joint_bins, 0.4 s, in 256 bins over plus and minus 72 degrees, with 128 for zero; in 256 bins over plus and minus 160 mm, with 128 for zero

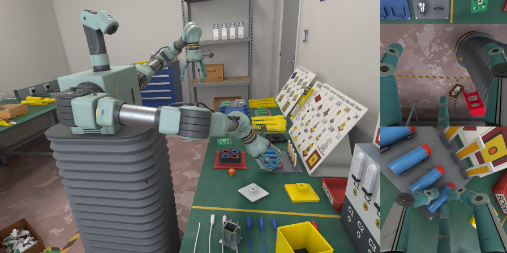R joints 84 6 -108 75 -149 66 -46, 665 40 26, 60 11 -79, 40 -90 18, 17, tips 0 -18 146, 14 8 145, -13 9 145. L joints 150 82 -115 116 -136 158 -91, 304 451 315, 0 0 -100, 50 -87 0, 142, tips 0 82 147, 71 -41 147, -71 -41 147. Torso joints 313. Base. Camera 527 -807 532, -20 91 -37, 98 19 -8

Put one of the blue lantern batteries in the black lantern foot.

132 129 128 132 129 131 128 2 128 129 127 129 129 129 129 127 127 128 128 128 128 128 128 128 255 128 128 128 128 128 128 128 128 128 128 128 128 128
